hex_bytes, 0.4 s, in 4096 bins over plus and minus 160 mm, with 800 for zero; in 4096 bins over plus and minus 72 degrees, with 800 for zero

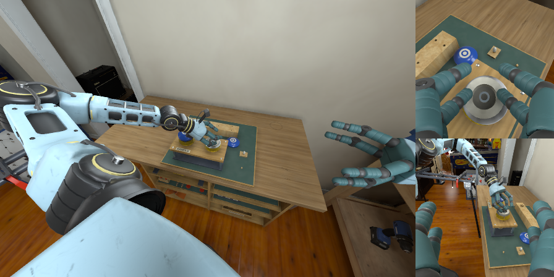R 289 240 188, -91 16 38, 38 -8 92, 112, tips 19 -66 131, 19 66 131, -19 66 131, -19 -66 131. L 31 436 425, 73 64 24, 31 0 -95, 31, tips 19 24 131, 19 -23 131, -19 -24 131, -19 24 131. Camera 610, 0 73 69, 100 0 0

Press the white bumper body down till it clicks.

8047F47F98008008000008008008008008008008008008008008008007A6800848800800800B89800800800800800800800800800800800800
